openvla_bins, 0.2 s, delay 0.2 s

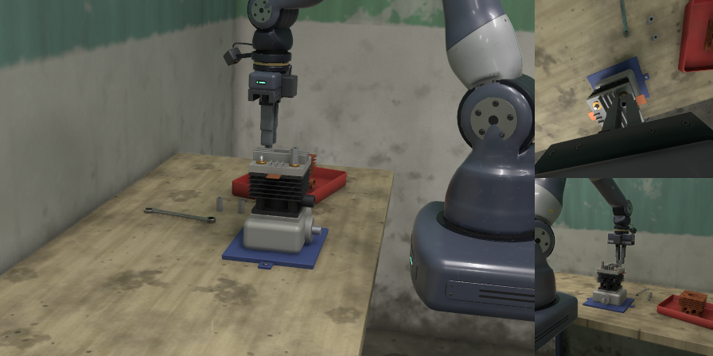R 2 -72 1292, -3 96 28, 29 -26 92, 11. Base. Camera 1238, 3 -96 -27

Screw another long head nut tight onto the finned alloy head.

128 128 128 128 128 128 61 128 128 128
